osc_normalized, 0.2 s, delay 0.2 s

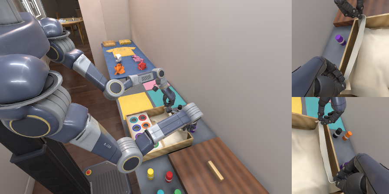R 595 -130 130, -7 -7 -99, 71 70 -10, 0, tips 13 46 123, 22 52 126, 1 51 126, -12 47 122, -27 49 110. L 601 91 119, -12 12 -98, -69 70 17, 0, tips 16 -46 123, 20 -61 125, 4 -55 126, -12 -52 122, -27 -54 109. Base. Camera 222 -503 750, 28 73 -63, 93 -37 -1

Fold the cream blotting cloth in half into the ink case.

[-0.018, 0.000, -0.029, -0.029, 0.028, -0.001, 0.99, 0.000, 0.000, 0.000, 0.000, 0.000, 0.000, 0.000, 0.000, 0.000, 0.000, 0.000, 0.000, 0.000, 0.000, 0.000, -0.009, -0.001, -0.029, 0.022, 0.013, 0.000, 0.99, 0.000, 0.000, 0.000, 0.000, 0.000, 0.000, 0.000, 0.000, 0.000, 0.000, 0.000, 0.000, 0.000, 0.000, 0.000, 0.000, 0.000, 0.000]
